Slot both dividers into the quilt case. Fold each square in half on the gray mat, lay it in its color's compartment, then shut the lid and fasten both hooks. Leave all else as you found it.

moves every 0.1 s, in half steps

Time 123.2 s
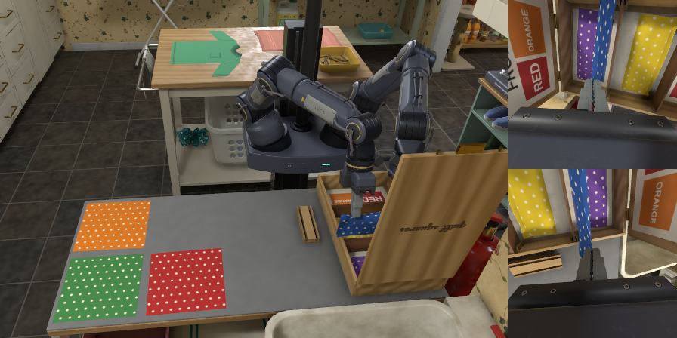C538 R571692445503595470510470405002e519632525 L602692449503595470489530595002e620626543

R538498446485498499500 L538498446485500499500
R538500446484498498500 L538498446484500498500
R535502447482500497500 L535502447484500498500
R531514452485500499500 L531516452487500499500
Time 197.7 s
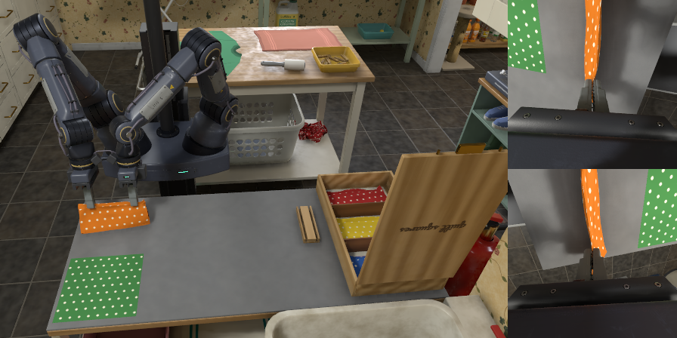C538 R386715477503597478511478403002e349613543 L416715480502597477489523597002e466618536

R533426493506500500500 L531428492506500500500
R542434497506500500500 L542434497506500500500
R553442501506500500500 L553442501506500500500
R566456506506500500500 L564456505506500500500
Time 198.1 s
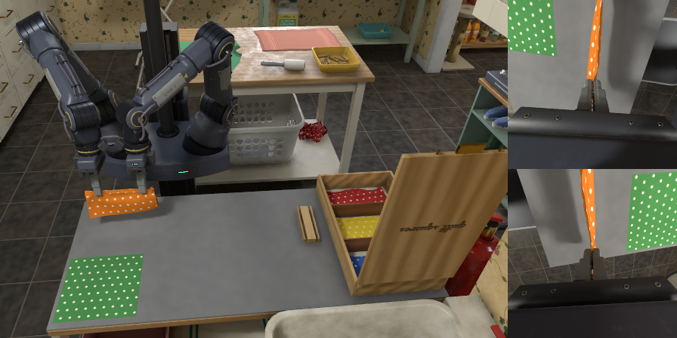C538 R395702476502598482511482402002e350612544 L426702479502598482489518598002e475615541

R572470508506500502500 L571470510506500500500
R576480510504500501500 L577478512
R579482511504500501500 L579482511503500499500
R580484514 L579484513504500500500
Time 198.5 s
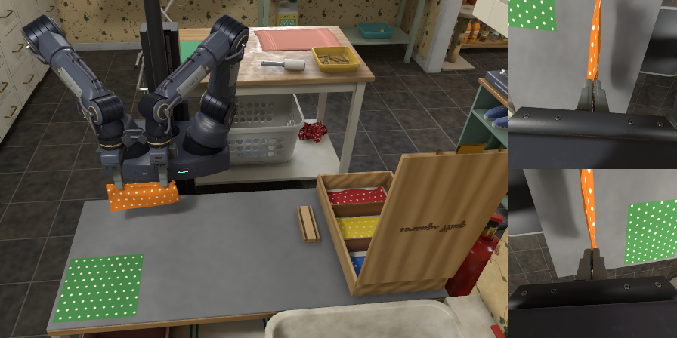C538 R411698478501599485511485402002e357612539 L442698482502599485489515598002e485612548

R577486512503500499500 L577484512
R577486512503500499500 L577484512
R577484512503500499500 L577484512503500499500
R576484514503500499500 L577484512504500500500
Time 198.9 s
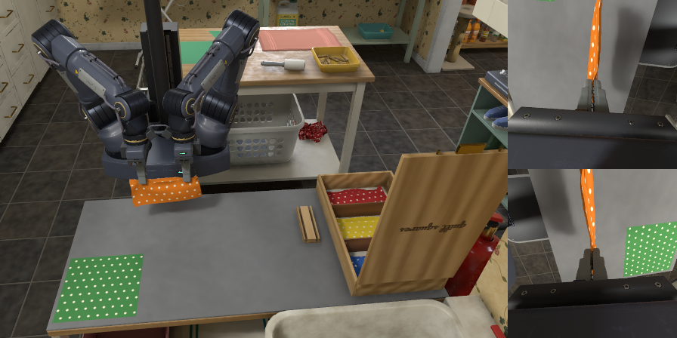C538 R428695480502599487511487401002e365613533 L458695484502599487489513599002e493611555

R577484512503500499500 L577484512
R571484510502500501500 L570486512502500501500
R565486510502500501500 L564486512503500499500
R548490510 L548490510503500499500
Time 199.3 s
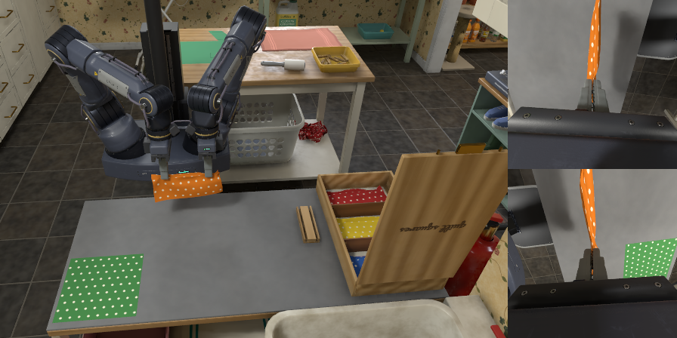C538 R442692482501599489511489401002e375616529 L473692486501599489489511599002e498610562

R529494507503500499500 L532492506
R513496505 L514496503
hold
hold
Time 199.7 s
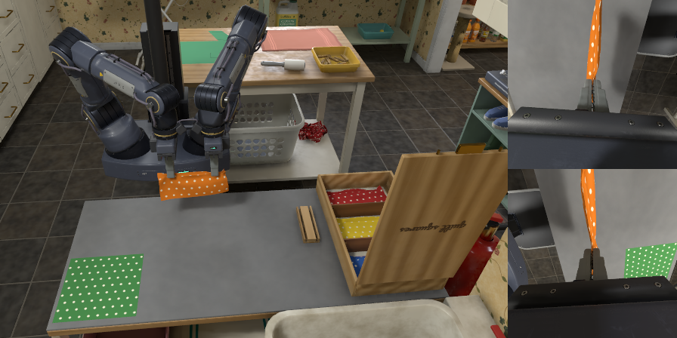C538 R445691483501599490511490401002e378616528 L476691486501599489489511599002e499610564

hold
hold
hold
R496498500 L497498501
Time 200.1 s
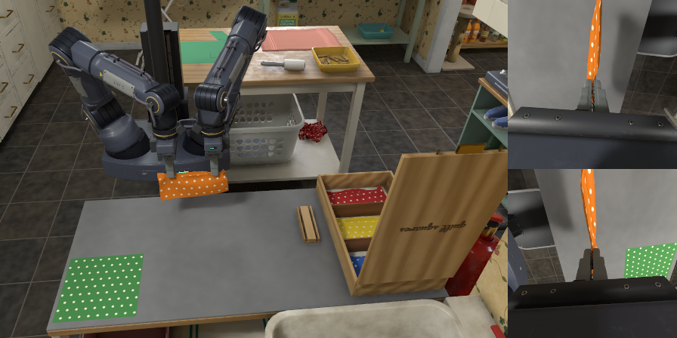C538 R445691483501599490511490401002e378616528 L476691486501599489489511599002e499610564

hold
hold
hold
hold
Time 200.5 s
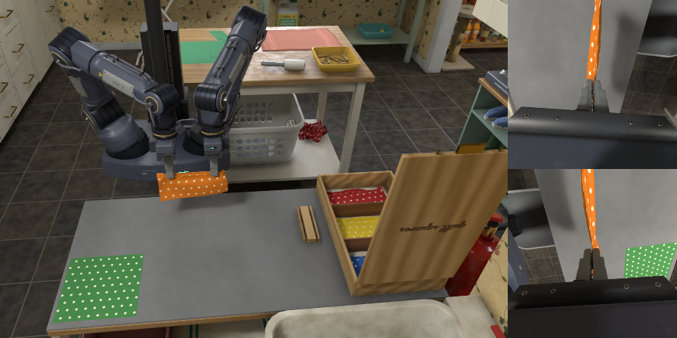C538 R445691483501599490511490401002e378616528 L476691486501599489489511599002e499610564

hold
hold
hold
hold
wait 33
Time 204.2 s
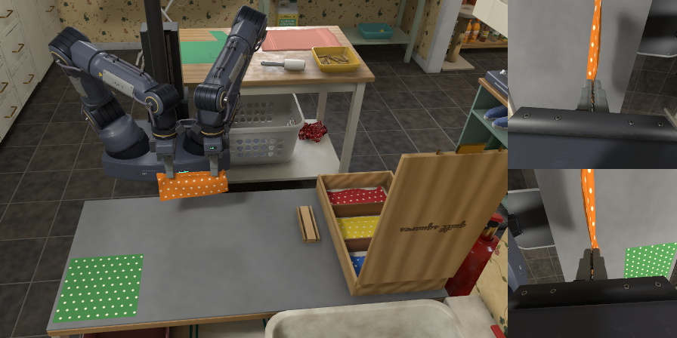C538 R445691483501599490511490401002e378616528 L476691486501599489489511599002e499610564

B500505500
B500514500
B500524500
B500534500
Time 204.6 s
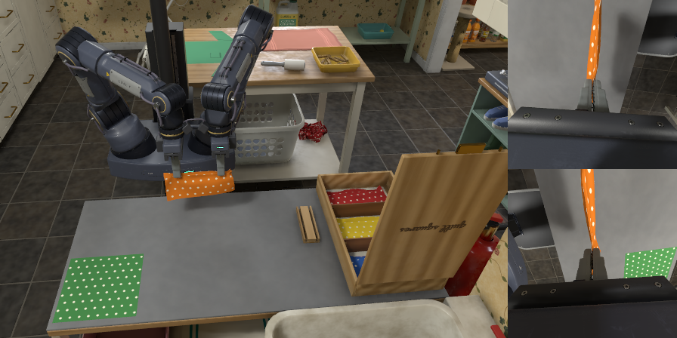C538 R452691484502599490511490401002e383616528 L482691487502599489489511599002e504610564

L503500503 B500543500
B500551500
B500557500
B499564500
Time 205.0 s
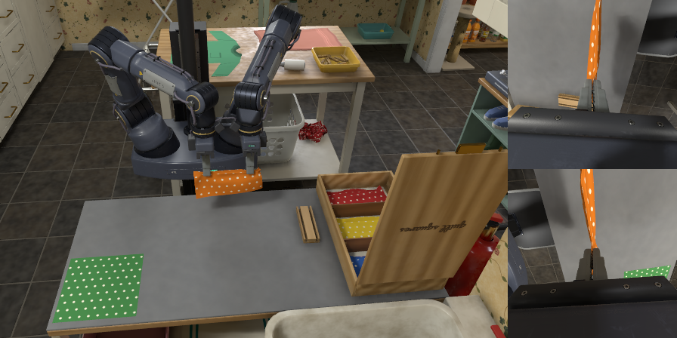C538 R474691486502599490511490401002e404616531 L505691489502599489489511599002e525610567

B499566500
B500570500
B500569500
B500568500
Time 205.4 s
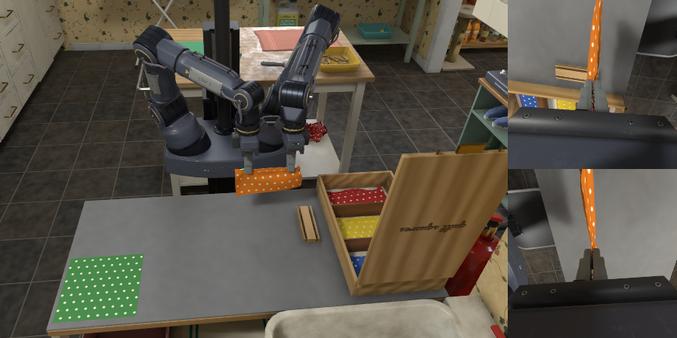C538 R503691490501599490511490401002e433616534 L534691493501599489489511599002e553610570

B500567500
B500562500
B499557500
B499551500
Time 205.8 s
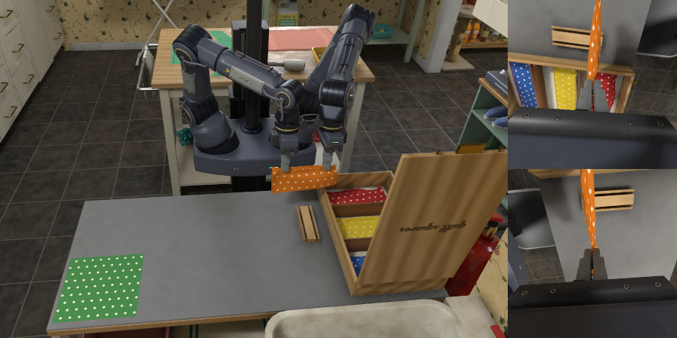C538 R529691493501599490511490401002e459616537 L560691496501599489489511599002e580610573

B500543501
B500535500
B500524500
B500514500
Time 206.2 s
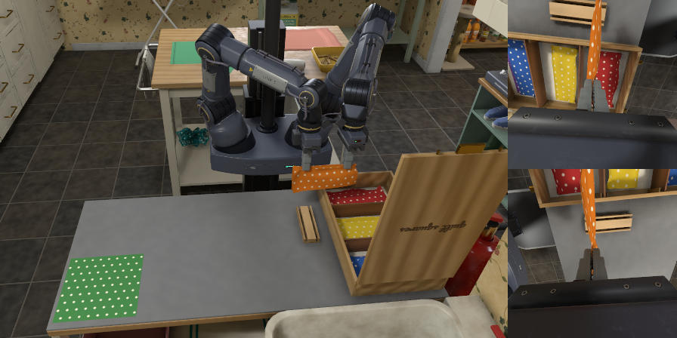C538 R542691494501599490511490401002e474616539 L573691498501599489489511599002e595610575

hold
hold
hold
hold
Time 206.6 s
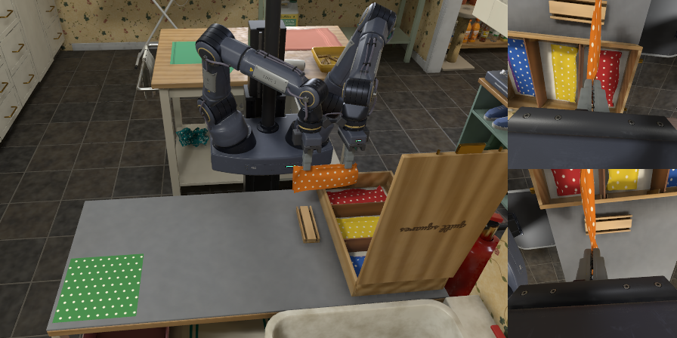C538 R543691494501599490511490401002e476616539 L573691498502599489489511599002e596610575

hold
hold
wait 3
R507498503 L507498503
R518500505 L518500505
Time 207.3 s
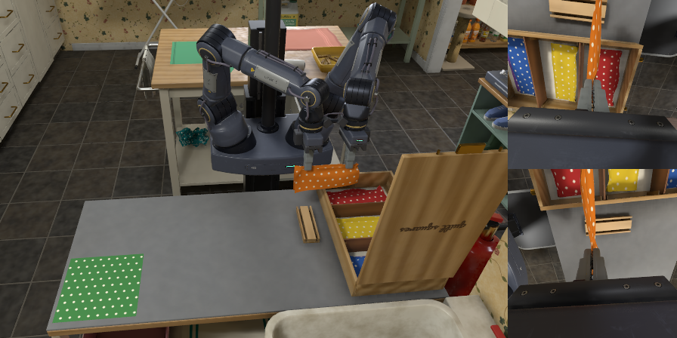C538 R544691494501599490511490401002e476616539 L575691498501599489489511599002e597610575

R531500508 L533500508
R542500508 L541500509
R550500510 L550500510
R554502510 L552500509
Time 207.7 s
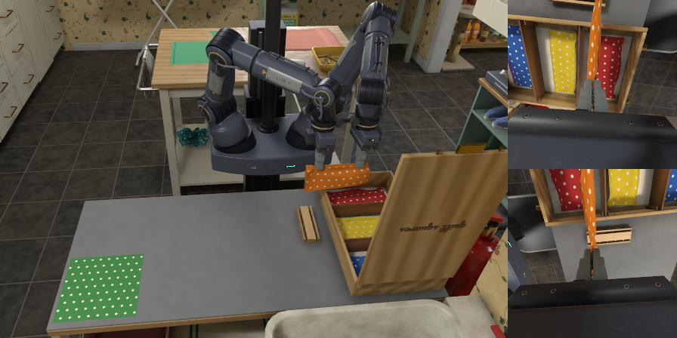C538 R553691496501599490511490401002e483618537 L584692499501599489489511599002e598610579

R556502511 L556500511
R554500510 L556500511
R554500510 L554500510
R554502510 L554500510
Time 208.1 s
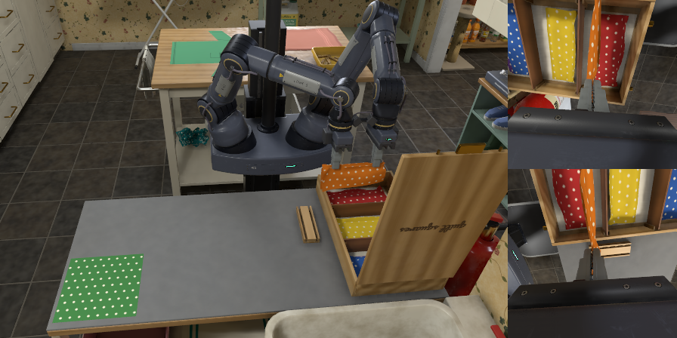C538 R566692498501599490511490401002e493622536 L596692501501599489489511599002e600610582

R552510509 L552508509
R547518507 L547516507
R533532504 L535532505
R516544502 L516546502
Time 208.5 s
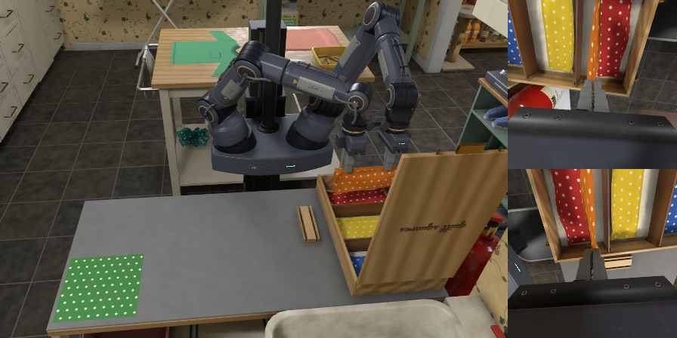C538 R575697499501599490511490401002e502626535 L605698502501599489489511599002e601611582

R504552495498500499500 L504552495
R501552487494500498500 L501550487496500499500
R500548478490500498500 L500546477490500498500
R501536470485500499500 L502536473485500499500
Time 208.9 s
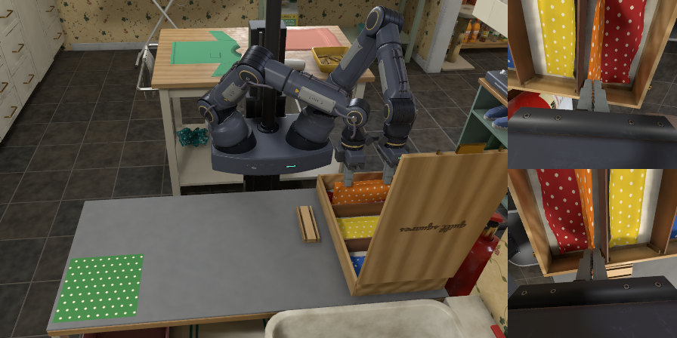C538 R575708495502599485511485402002e504629533 L606708498502599485489515598002e602612577

R501524475487500499500 L501524475487500499500
R500514483492500499500 L500512483490500498500
R498504493 L499504491
R498500499 L496500499
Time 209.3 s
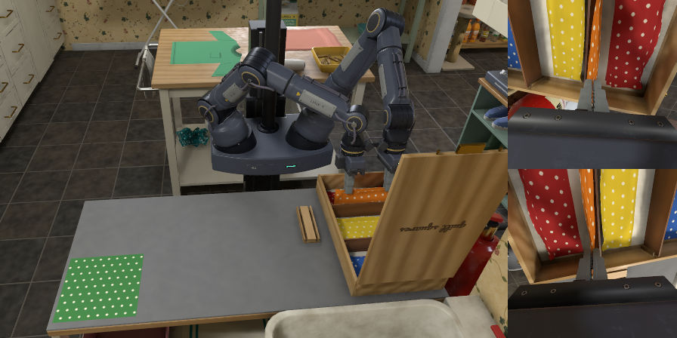C538 R576711491502598480511480403002e505630532 L607711495503598479489521597002e602613574

hold
hold
R497498501
hold
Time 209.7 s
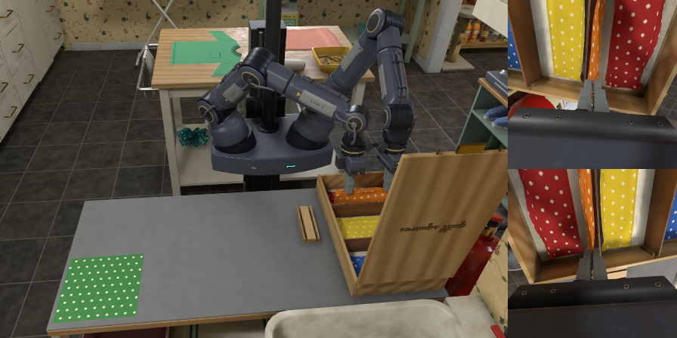C538 R576711491502598480511480403002e505630532 L606711495503598479489521597002e602613574

hold
hold
hold
hold
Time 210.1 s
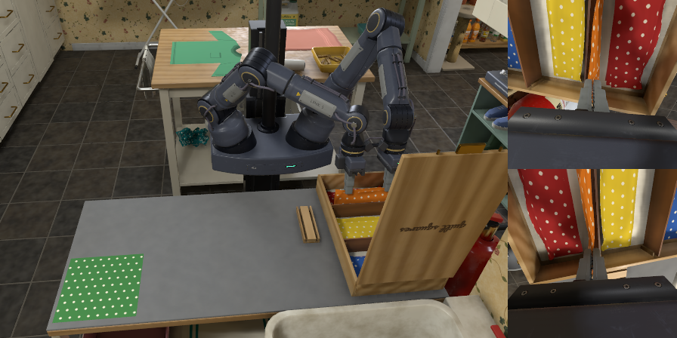C538 R576711491502598480511480403002e505630532 L606711495503598479489521597002e602613574

R497500507 L497500507
R497500514 L497502514
R496502522 L497502520
R494504528 L496502526502500501500
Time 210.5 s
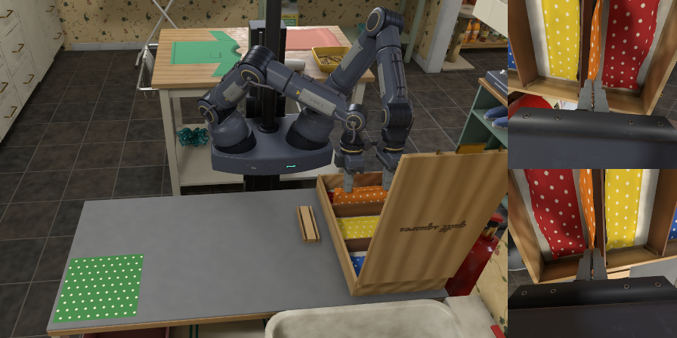C538 R575712494502598480511480403002e505629533 L606712498502598480489521597002e602612576

R494506532502500501500 L494506532
R493508534 L495508535502500501500
R495510535503500499500 L495510535
R495512535503500499500 L495512536503500499500
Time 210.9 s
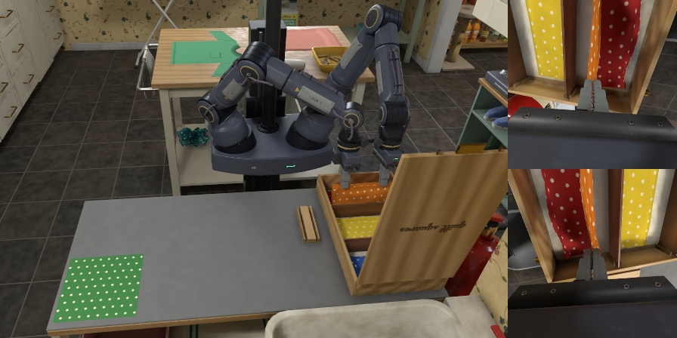C538 R575714500502598481511481402002e504627535 L606714504502598481489520597002e602612580

R493516534504500501500 L493514534504500500500
R494518532 L495516530
R495520530503500499500 L496520528
R494522526503500499500 L496522526502500501500
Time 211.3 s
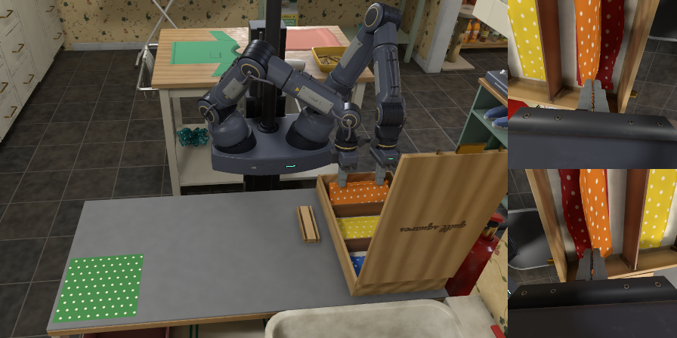C538 R574718507502599483511483402002e505626537 L605718511502598482489518598002e602611582

R495524524 L495524524
R496528522502500501500 L494528521503500499500
R497530518502500501500 L495530519504500500500
R496530516504500500500 L496530516
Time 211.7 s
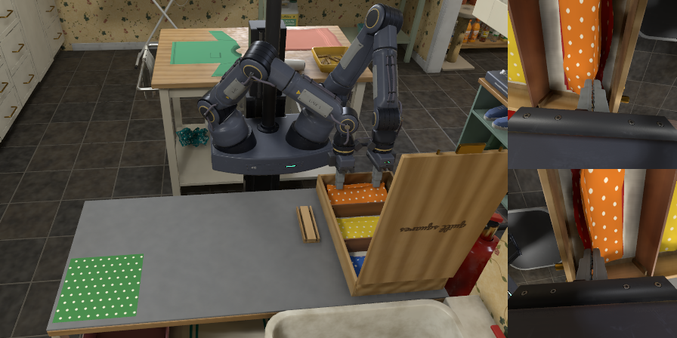C538 R574724511502599484511484402002e506627537 L604724515502599485489515598002e602612580

R496528511 L498530512
R495526507 L497526507502500501500
R498522506 L498520506
R498514506502500501500 L498512506
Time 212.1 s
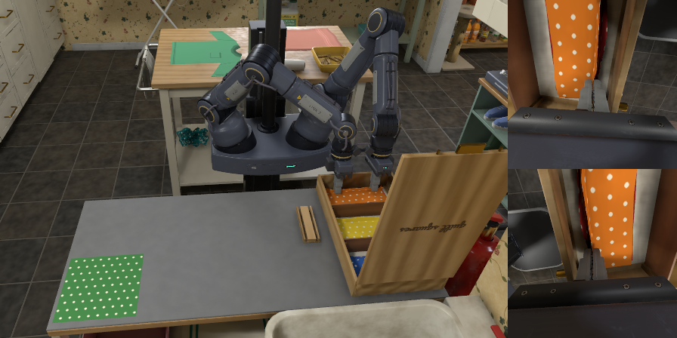C538 R573730513502599486511486402002e508629536 L604730516501599486489514598002e603613576

R499506504 L499506504
L497500501
hold
hold
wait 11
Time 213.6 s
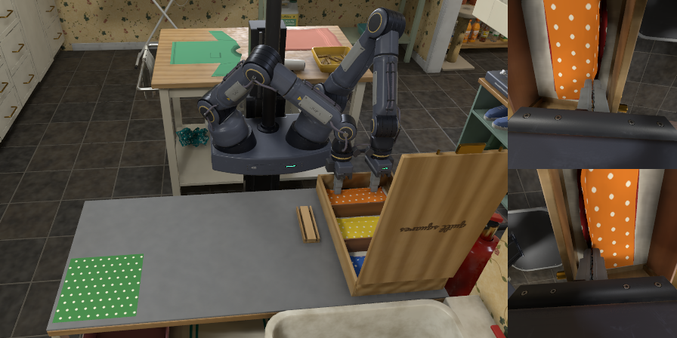C538 R573730513502599486511486402002e508629535 L604730516501599486489514598002e603613576

R500498496500500500511 L499498497500500500511
R499496491500500500518 L499498491500500500518
R499496491 L500498489
R498498493 L498496493
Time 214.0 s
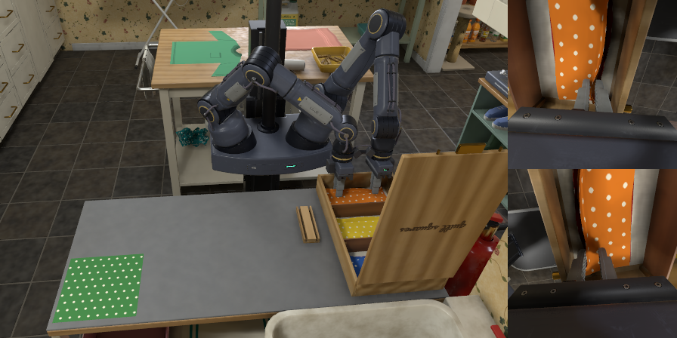C538 R574730511502599487511486402020e508630535 L604730514501599486489514598016e604613575

L499496497
hold
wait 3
R497494501 L497494503
R497488503 L497488503
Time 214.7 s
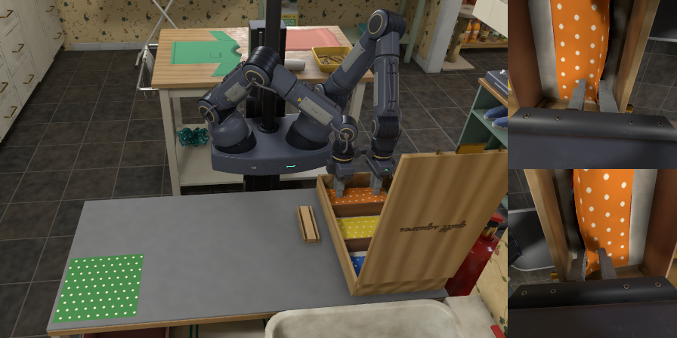C538 R573730510501599487511486402020e508630534 L604730514501599486489514598020e604613575

R498478506 L497480503
R498472506 L498474506
R499470504 L498470506
R498472506 L498472506
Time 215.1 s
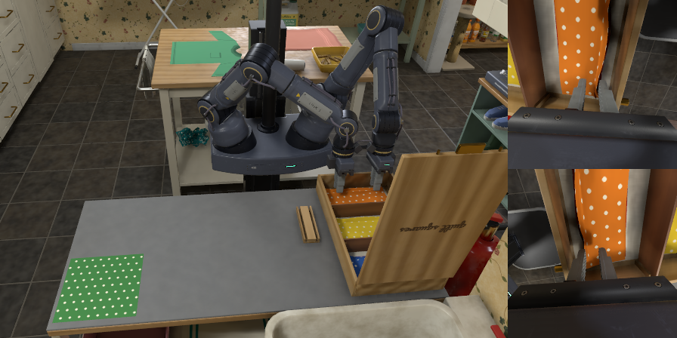C538 R573725511502599486511486402020e506628536 L604725515501599486489514598020e603612579

R498478506 L499476504
R499484504 L499484504
hold
L497496501
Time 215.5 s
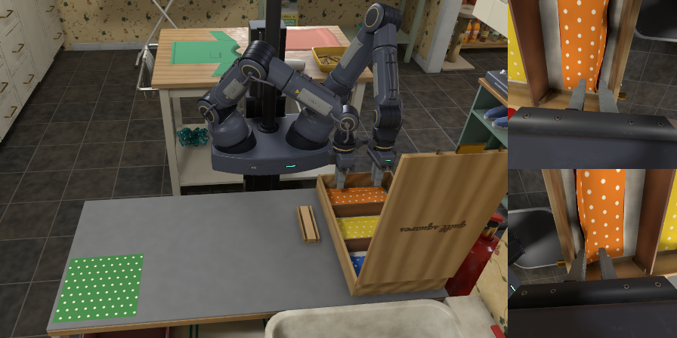C538 R573722512502599486511486402020e505627536 L604722515501599486489514598020e602611582

hold
hold
R498500499502500501480 L499500497504500500480
R498500493506500500500 L498500493508500501500
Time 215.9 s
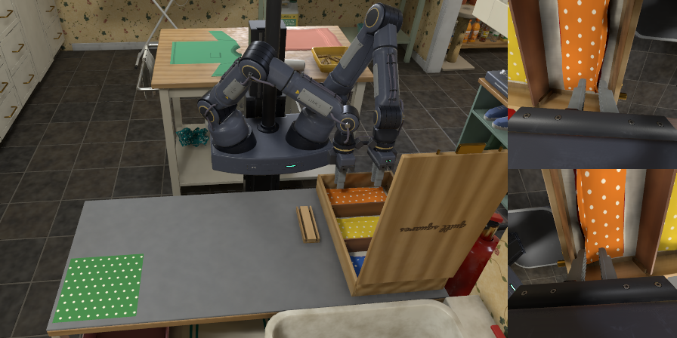C538 R573722511501599488511488401020e505627536 L604722515501599488489512599020e602611581

R500502489511500500500 L500502489510500502500
R498504489513500501500 L501504487511500500500
R498508493510500502500 L499510491511500500500
R498514495508500501500 L497514497508500501500
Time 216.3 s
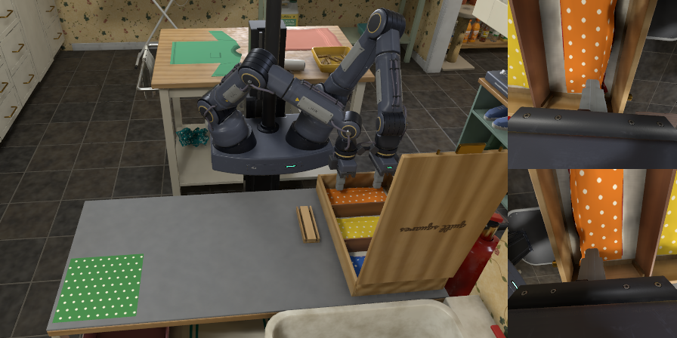C538 R574723509500600496511496401000e505630532 L604724512500600496489504599000e603613575

R500516500506500500500 L497516501506500500500
R499518504506500500500 L499516504506500500500
R497516507504500500500 L497514507
R496512511 L498512512502500501500
